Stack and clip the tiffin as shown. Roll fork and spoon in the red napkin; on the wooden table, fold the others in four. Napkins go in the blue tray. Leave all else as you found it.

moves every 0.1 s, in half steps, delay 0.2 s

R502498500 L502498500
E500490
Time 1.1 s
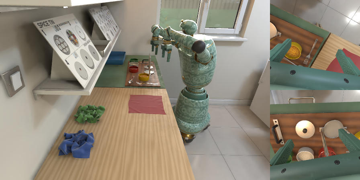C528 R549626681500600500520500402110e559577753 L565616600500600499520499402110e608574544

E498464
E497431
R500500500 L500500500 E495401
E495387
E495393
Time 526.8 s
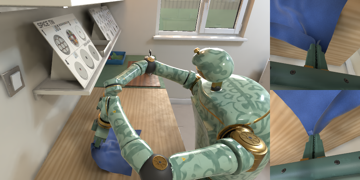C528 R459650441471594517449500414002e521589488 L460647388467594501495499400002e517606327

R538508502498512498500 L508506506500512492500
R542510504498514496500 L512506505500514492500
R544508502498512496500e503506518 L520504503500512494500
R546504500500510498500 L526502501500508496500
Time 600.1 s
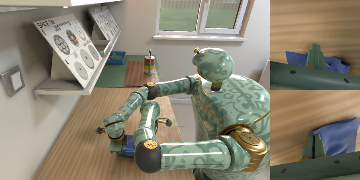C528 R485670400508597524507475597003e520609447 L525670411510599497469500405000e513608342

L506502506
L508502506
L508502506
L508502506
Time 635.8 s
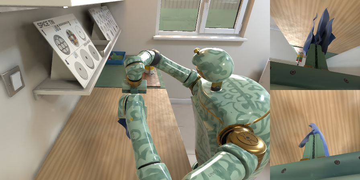C528 R500620434501597526600500497002e525577487 L500622408502574567400500503003e524612310

hold
hold
hold
hold
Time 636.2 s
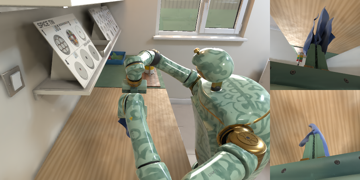C528 R500620434501597526600500497002e525577487 L500622408502574567400500503003e524612310

hold
hold
hold
hold
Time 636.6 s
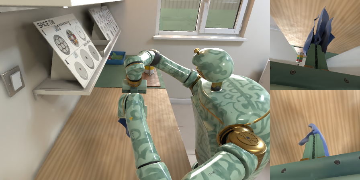C528 R500620434501597526600500497002e525577487 L499622407502574567400500503003e524612310

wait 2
R502500500500504500500
R502500500500506500500
R502500500500510500500 L502498502
R502498500500516500500 L502496502
R500500500500520500500e504492498 L502496504
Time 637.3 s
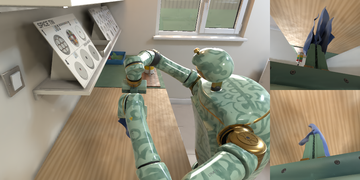C528 R500620434503597526600500491002e525577487 L500622408502574567400500503003e524612311

R500500498500522500500 L500496504
R502500498500524502500 L500496504
R502500500500524500500 L502494504
R500500500500520500500 L502496506
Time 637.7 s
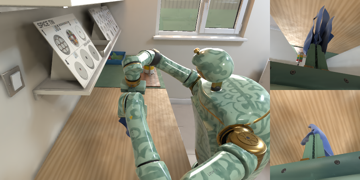C528 R500620434506597525597500477002e525577486 L499622408502574567400500503003e524611311

R502500500500518500500 L502496504
R502500500500514500500e502496500 L502496502
R502498500500508500500
hold
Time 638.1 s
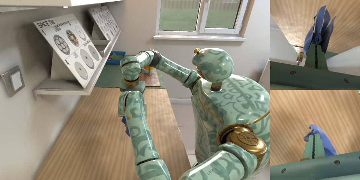C528 R500621434510597524593500464002e525577486 L499621409502574567400500503003e523611312

hold
R500500500
hold
hold
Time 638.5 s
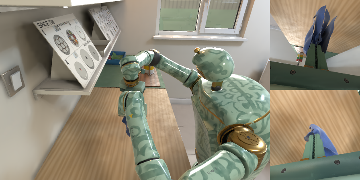C528 R500620434510597524593500463002e525577486 L500621409502574567400500503003e524611312

hold
hold
hold
hold
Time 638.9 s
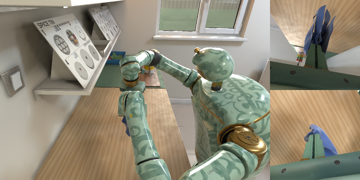C528 R500620434510597524593500463002e525577486 L500621409502574567400500503003e524611312

hold
hold
hold
R496500500500502502500 L496500500
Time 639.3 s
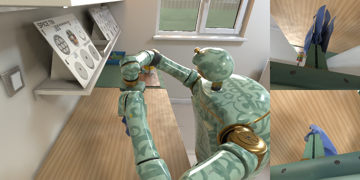C528 R500620434510597524593500463002e525577486 L500621409502574567400500503003e524611312

R490502500 L488504501
R480506501500500502500 L480508501500498502500
R470510501500500504500 L472510501
R462512502500500506500 L462510502500498504500
R456514502500500508500 L456512502500496504500
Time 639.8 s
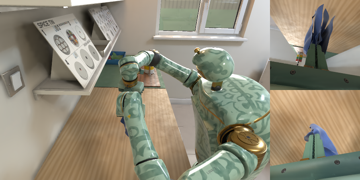C528 R496622434508597524593501463002e524577485 L495623409501574567400499502003e523612313

R456516502500500508500 L456516502500496504500
R456516502500500508500 L458518502500496504500
R458518502500500508500 L458518502500496504500
R460520502500500508500 L460520502500496504500
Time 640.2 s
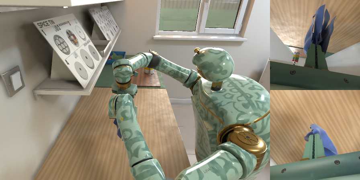C528 R487625434504597524593506463002e523580482 L486626410498574567400496500003e521614316

R462524504500500508500 L462522502500496506500
R464524502500500506500 L464524502500496506500
R468524501500500506500 L468524501500496504500
R474522501500500506500 L476522501
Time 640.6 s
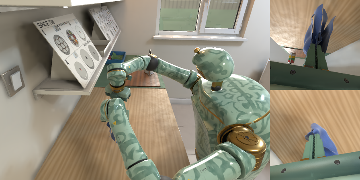C528 R478630435499597524592510463002e521583479 L477631410494574567400493498003e520617319

R484522501 L484522501500498502500
R494520500500500504500 L494520500500498502500
R506520500 L506518500500498502500
R514520501 L514518499
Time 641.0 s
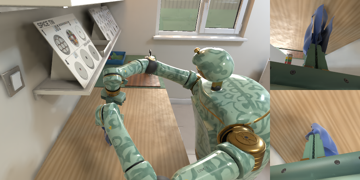C528 R474635435497597525592512463002e520587479 L473636410492574567400492497003e520620320

R522522501 L522520499
R526522499 L526522499
R530522499 L530520499
R532522499500500500500 L532520499
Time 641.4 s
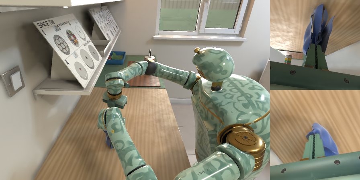C528 R478640435496597524592514463002e519590482 L477641410491574567400492496003e522623317

R534524498 L534522496500500502500
R534526498500500502500 L536522498500498502500
R536528500 L536524498
R536526500500500502500 L534524498
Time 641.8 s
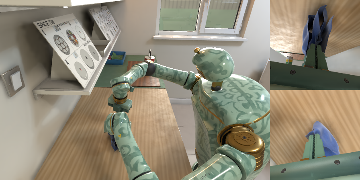C528 R484645434495597524592514463002e519593486 L483645410490574567401491496003e525626313

R534528498 L534526496
R532530499 L534528498500500502500
R534532498502502502500 L534528498
R534530500 L534528498
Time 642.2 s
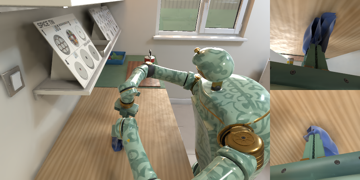C528 R492652434494597524592515463002e519598489 L491651409489574567401490495003e528630310

R534530498500500502500 L536528498500498500500
R534530498500500502500 L536528498500498502500
R534530498 L534526498
R534528500500500502500 L534524498
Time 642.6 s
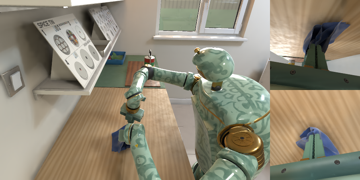C528 R499658434492597524591517463002e519602491 L498658409488573567401489494003e531634307

R534528500500500502500 L534524498500498500500
R532526499 L534524496
R532524499502500502500 L532522497500500502500
R532522499 L530520499500500502500
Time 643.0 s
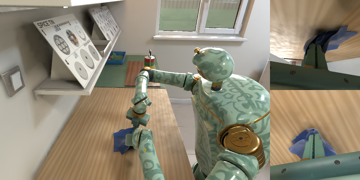C528 R506664434491597524591518463002e519607492 L505663409487573567401489493003e534637305

R530518499500500502500 L530516499
R528516499 L528514499
R524512501 L524510499
R520510501 L522508499
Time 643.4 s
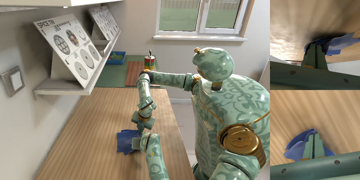C528 R511668433489596524591520463002e518610492 L510667409486573567401488492003e537640304

R514506499 L514504499
R510504500 L510502500
hold
hold
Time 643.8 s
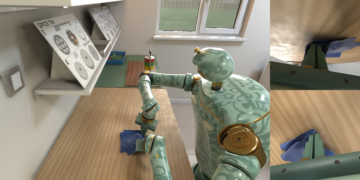C528 R515670433489596524591519463002e518611492 L514668409486573567401488493003e538641303

hold
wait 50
L502498498500500500505
hold
L502498498500500502505
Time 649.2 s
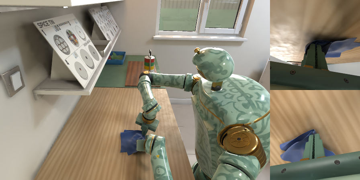C528 R515670433489596524591519463002e518612492 L514668409486573567401488493003e538641303

hold
L500500498
L500500498
L502500494500500500503
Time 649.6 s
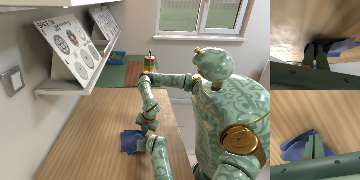C528 R515670433489596524591519463002e518612492 L515668408485573567401487493008e538641302

L502498490
R500500500500500500510 L499496484
R500500500500500500506 L499494480
L501494474
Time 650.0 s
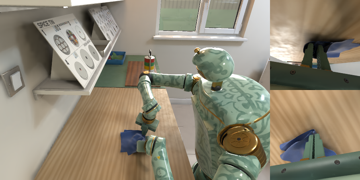C528 R515670433490596524591519463012e518612492 L514668406485573567401487493011e540640301

R502498500500500500506 L499494470500498500500
R502494500500500500509 L497492468498498498500
R502490500 L497488468496496496500
R502484500 L497486468492494494500
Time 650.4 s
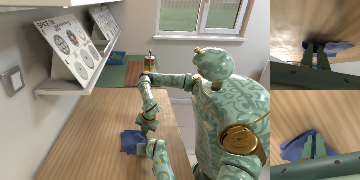C528 R515670433490596524591519463015e518611492 L514667401485573566401487492011e544637296

R502476500 L496484466490490490500
R502472498 L497482468487488489500
R502470498500496500500 L497480470487486489500
R500472498500490498500 L497480472485484489500
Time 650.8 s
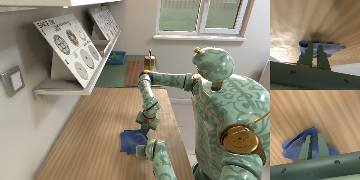C528 R515666433490596524591519463015e518609492 L513664394485578561401492487011e544631293

R494474496498484494500 L495480474485482489500
R490474494498478492500 L495480476487480489500
R488476493498472492500 L497482478487480489500
R486478493496468490500 L497482480487478489500
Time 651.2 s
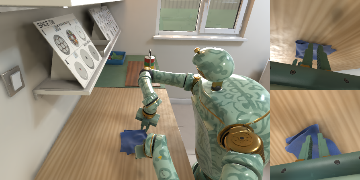C528 R514660432490597522595516473015e519604492 L512659387485585550404499473011e543625292

R486478493496468490500 L497480480487478489500
R484478495496468490500 L497480480487478489500
R486478493498468490500 L497480480488478491500
R490482494498474492500 L497484486490482492500
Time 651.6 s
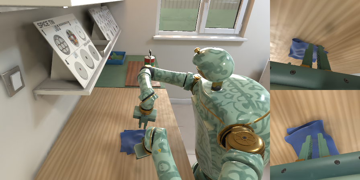C528 R511656431492598518599509493015e519601493 L511656383485590541409503459011e540619293

hold
L502498498
hold
hold
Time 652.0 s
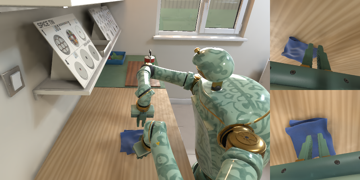C528 R509653430494599516600504508015e520599493 L511654381485593535414505450011e539616294

hold
hold
R500500500
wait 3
R496490496498486496497 L500492492496490496500
R488484493498472492500 L497484484490480492500
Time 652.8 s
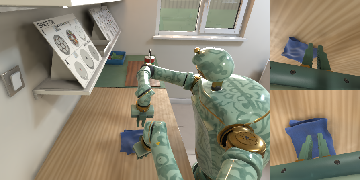C528 R509653430494599516600505507015e520599493 L511654381485593535413505450011e539616294

R482482491496466492500 L497480482488476491500
R482484491496466494500 L497484482490476492500
R477486489496468496500 L497484482490474494500
R477488487496466498500 L497484482490474496500
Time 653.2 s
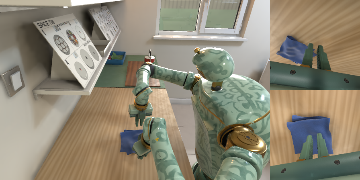C528 R506650428497599513596500529012e520597493 L510650377486596526423506437011e537611295

R477488487496466498503 L497484484490474496500
R475488487496466498497 L497484484490474496500
R475490487496468498500 L497484484490474496500
R477490487496468498500 L497484484490474496500
